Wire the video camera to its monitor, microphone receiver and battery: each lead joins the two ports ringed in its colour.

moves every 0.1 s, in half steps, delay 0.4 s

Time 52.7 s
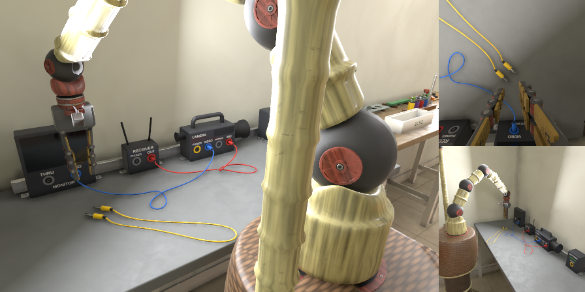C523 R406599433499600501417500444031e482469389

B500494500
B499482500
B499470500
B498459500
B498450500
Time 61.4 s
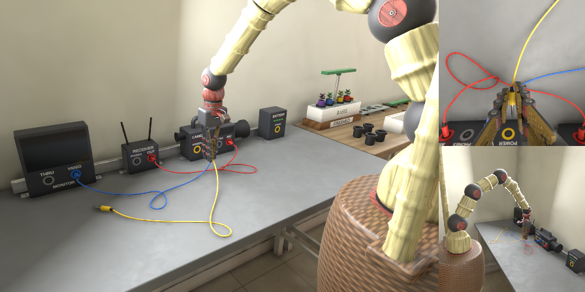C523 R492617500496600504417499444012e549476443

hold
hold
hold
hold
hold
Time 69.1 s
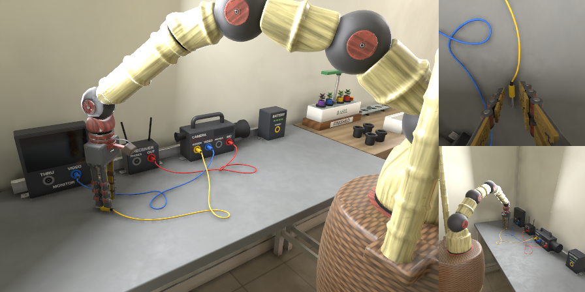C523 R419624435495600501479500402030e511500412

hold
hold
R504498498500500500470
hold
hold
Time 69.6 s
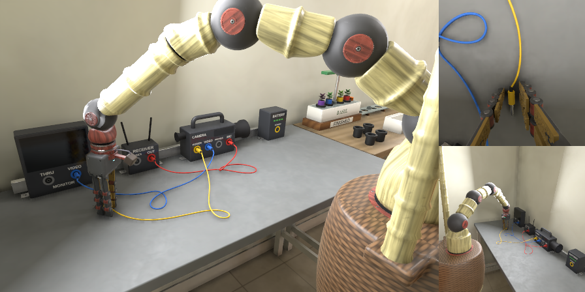C523 R419631435495600501479500402031e509504412

hold
R504498500
hold
hold
hold
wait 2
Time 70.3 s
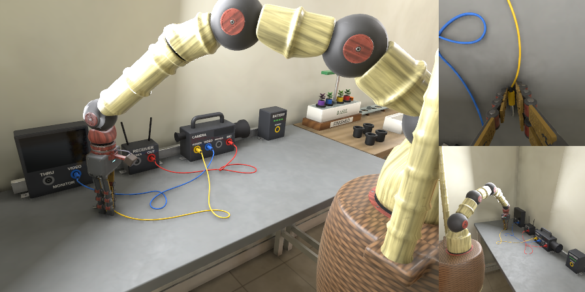C523 R419631435495600501479499402014e509504412

R506488502
R512474507
R525452515
R542430528500504500500
R564424546500506500500
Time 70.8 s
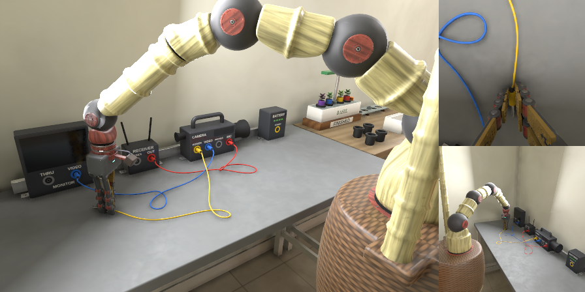C523 R419631435495600501479500402012e509504412

R585438561500508500500
R598462572500510498500
R604482576500510498500
R606496578500512498500
R606498578500512498500
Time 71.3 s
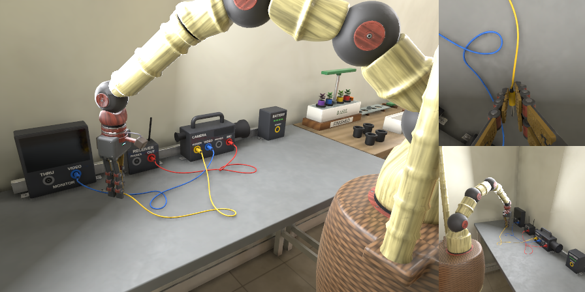C523 R427618442494600501477500403012e517491414

R606496578502514498500
R606498576502514498500
R604498576500514498500
R606498578500516498500
R606498580502518498500
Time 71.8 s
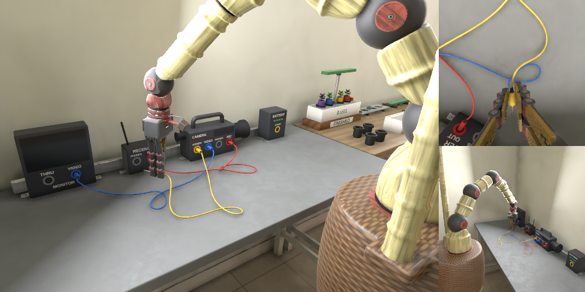C523 R455614462494600501467499406012e533478424

R606496578502518498500
R604498576500516498500
R604498576500516500500
R606498578500518500500
R606496578502518498500
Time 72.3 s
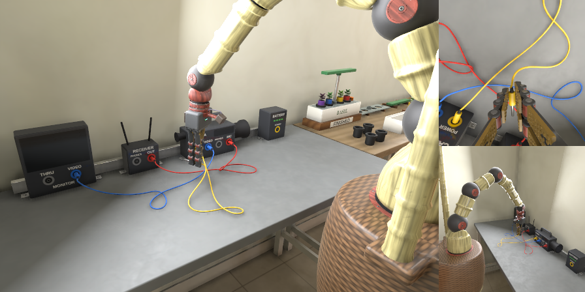C523 R483614484495600502454500411012e547472434

R604496578502516498500
R604498578502516498500
R604500578502516498500
R604500580500516498500
R604498580500516498500
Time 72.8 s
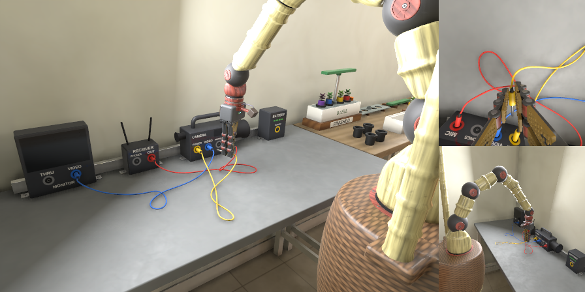C523 R511614505495600503440499420012e561470445

R604496578502516498500
R604498578502514500500
R604498578502514500500
R604498578502514498500
R602498578502512498500
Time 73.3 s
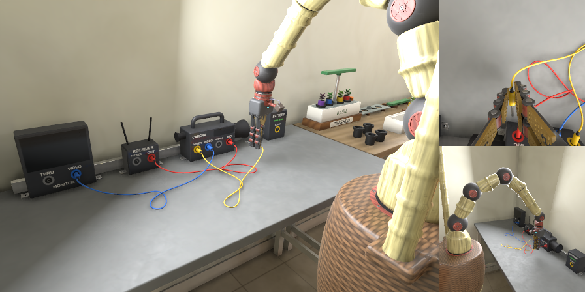C523 R539615526496600503429499430012e575472456

R600500580502510498500
R594502581502510498500
R572508578500508498500
R540516572
R511520555502502498500
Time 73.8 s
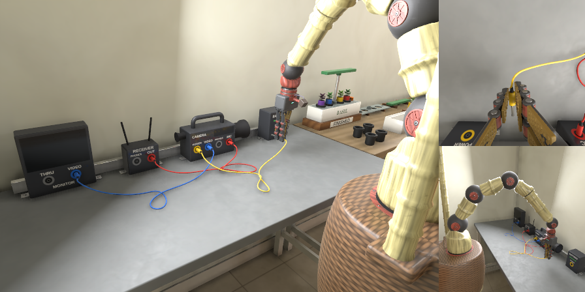C523 R568615548496600504420499439012e589477466

R492514534
R487506513
hold
hold
R500496498
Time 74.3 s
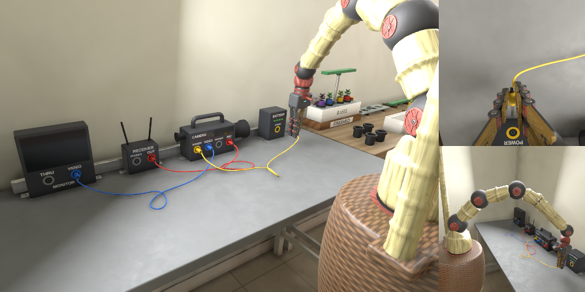C523 R584619568497600503417499444012e596490479

hold
R494496506
R487494515
R483494523
R481496525
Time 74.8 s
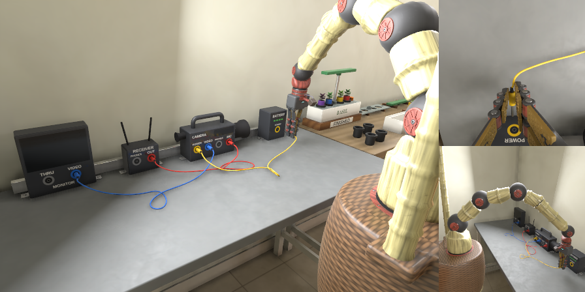C523 R583620570497600505417500444012e596492480

R483498521
R485496517
R487494513
R491494510
R494496508
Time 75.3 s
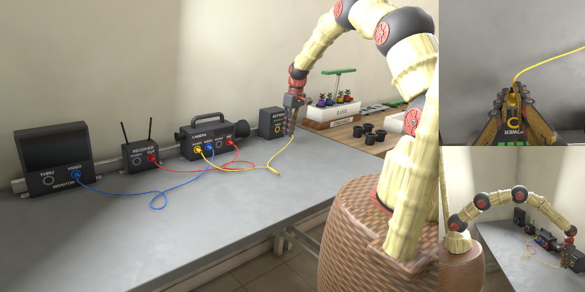C523 R580620575497600504417500444012e594496482

hold
R500496502502500500500
hold
hold
R498494504
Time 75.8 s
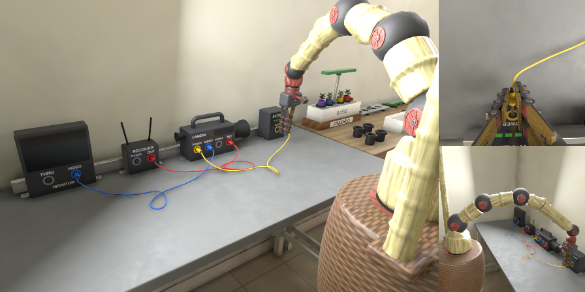C523 R577620579497600504417500444012e592499484

R491494510
R489492515
R487492519
R487490519504502502500
R487490521
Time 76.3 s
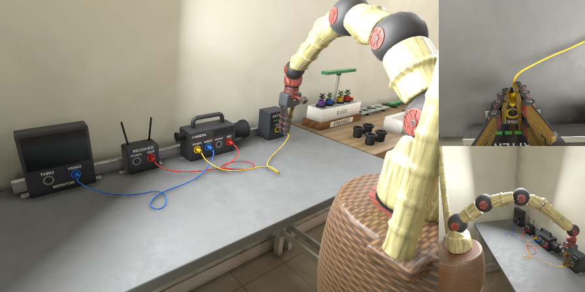C523 R576620580497600505418500443012e592500485

R487488523506500502500
R485488523
R487488519
Re493506512
R489488519
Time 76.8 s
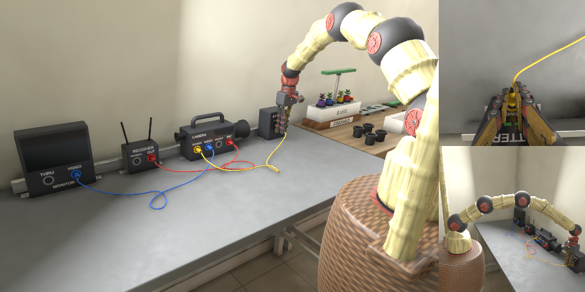C523 R573620583497600504417499444012e591504487

hold
hold
R498492506506502502500
R504496496504502500518
R504496494
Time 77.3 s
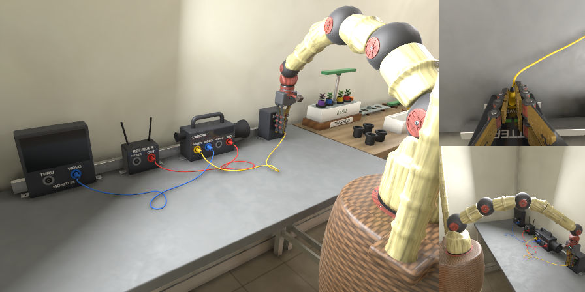C523 R573620584497600503418499443013e590506489

R504496494
hold
hold
hold
hold
